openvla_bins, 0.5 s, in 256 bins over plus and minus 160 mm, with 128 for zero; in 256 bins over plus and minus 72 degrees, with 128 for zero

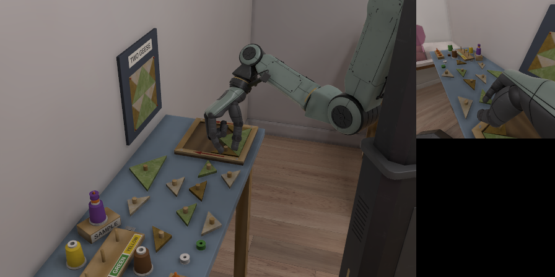R 54 20 1290, 15 98 10, -96 17 -23, 10, tips 19 36 149, 21 77 151, 8 53 89, -13 49 80. Base. Camera 1603, -1 -86 -52

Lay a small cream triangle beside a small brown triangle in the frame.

128 164 97 129 102 112 22 128 128 128 128 128 128 128 128 128 128 128 128 128 128 128
